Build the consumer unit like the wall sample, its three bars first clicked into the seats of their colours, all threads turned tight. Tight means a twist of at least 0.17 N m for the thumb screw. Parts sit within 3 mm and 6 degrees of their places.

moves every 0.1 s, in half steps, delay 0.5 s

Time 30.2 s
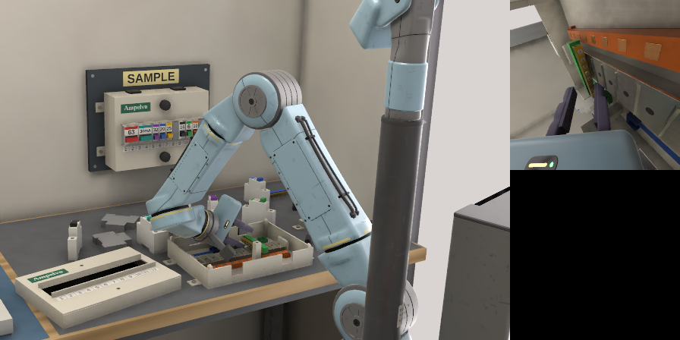C516 R500647617573550547457586474028e507558566

hold
hold
R500500500500500500484
hold
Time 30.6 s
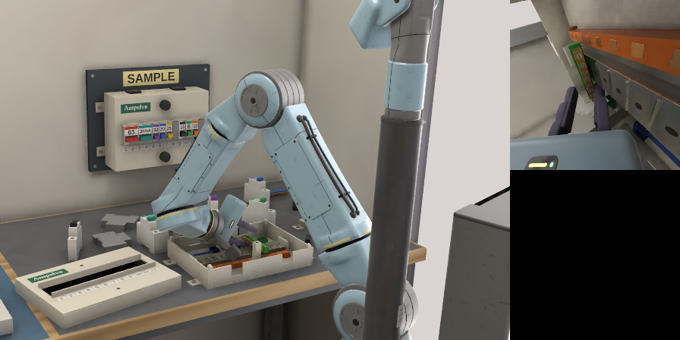C516 R502646618573550547457586474016e509557567

hold
hold
hold
hold
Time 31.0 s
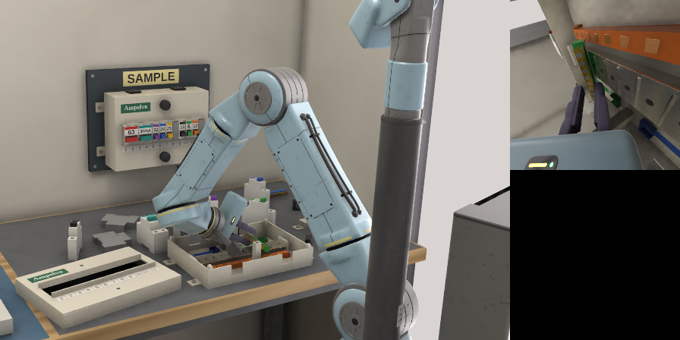C516 R502645618573550547457586474014e509557567

hold
hold
R500492500
R500486500497498499500
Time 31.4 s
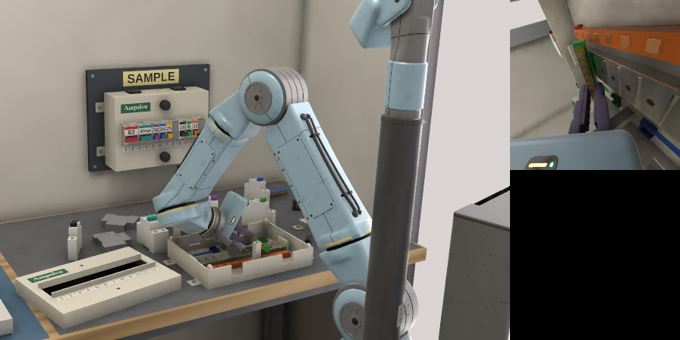C516 R502645618573550547457587474007e510557567

R500486500487492501500
R498492501472486503500
R498494501459478506500
R498492504453472507500
R496492505449466508500
R495494508450462509500
